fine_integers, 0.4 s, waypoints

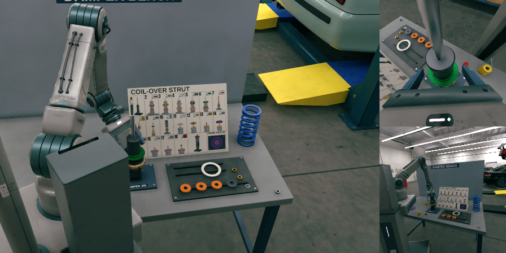R 240 -307 155, -68 -19 -71, -26 97 0, 96. Base. Camera -647 177 1053, 60 -51 -62, -61 -79 6
24008,-30740,15484,3088,-23379,1339,9643,0,0,0

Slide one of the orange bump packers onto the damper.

27780,-32403,21484,496,-24077,247,9643,7,-6,7
